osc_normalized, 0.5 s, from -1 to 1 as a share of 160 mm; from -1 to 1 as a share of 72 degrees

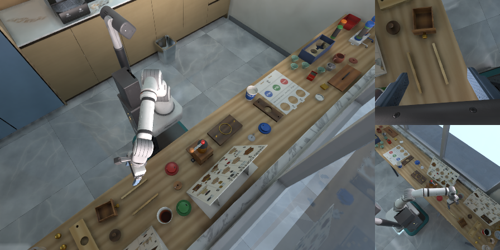R -394 -415 255, -41 10 -90, 24 97 -1, 94. Base. Camera -377 -799 1212, 32 38 -87, 77 -63 1

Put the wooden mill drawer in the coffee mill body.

[0.000, 0.000, 0.000, 0.000, 0.000, 0.000, -0.71, -0.657, -0.003, -0.010]
